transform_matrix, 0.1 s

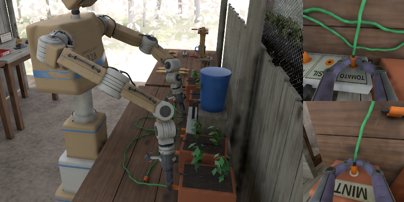R 509 -405 53, 13 -16 -98, 0 99 -17, 1, tips 0 -6 145, 0 11 146. L 522 208 48, 31 -8 -95, -6 99 -10, 6, tips 0 11 145, 0 -12 146. Base. Camera 588 -1269 809, -16 90 -41, 98 17 0
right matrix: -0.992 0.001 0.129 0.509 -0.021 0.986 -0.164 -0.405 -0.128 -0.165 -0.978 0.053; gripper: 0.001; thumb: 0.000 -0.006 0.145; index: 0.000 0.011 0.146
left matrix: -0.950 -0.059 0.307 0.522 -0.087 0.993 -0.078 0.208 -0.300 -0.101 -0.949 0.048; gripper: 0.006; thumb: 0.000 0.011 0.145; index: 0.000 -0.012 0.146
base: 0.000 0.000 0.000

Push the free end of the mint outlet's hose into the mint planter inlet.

right matrix: -0.989 0.003 0.145 0.519 -0.021 0.986 -0.164 -0.404 -0.143 -0.165 -0.976 0.054; gripper: 0.000; thumb: 0.000 0.026 0.121; index: 0.000 -0.037 0.108
left matrix: -0.950 -0.061 0.307 0.523 -0.089 0.993 -0.078 0.208 -0.300 -0.101 -0.949 0.047; gripper: 0.000; thumb: 0.000 -0.021 0.125; index: 0.000 0.035 0.107
